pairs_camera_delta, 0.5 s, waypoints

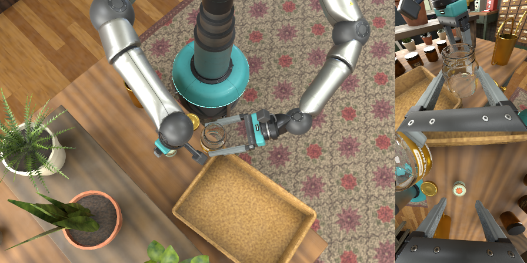R -80 34 897, -16 17 97, -69 68 -24, 66. L 37 21 886, -95 20 25, -12 -94 31, 68. Camera 985, 1 -30 -95

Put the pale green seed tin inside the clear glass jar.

R: position x=-4 y=+12 z=+76 rotation rx=-0.6 ry=+1.9 rz=+3.4 | L: position x=+0 y=+0 z=+0 rotation rx=+0.0 ry=-0.1 rz=+0.0 grip=-10
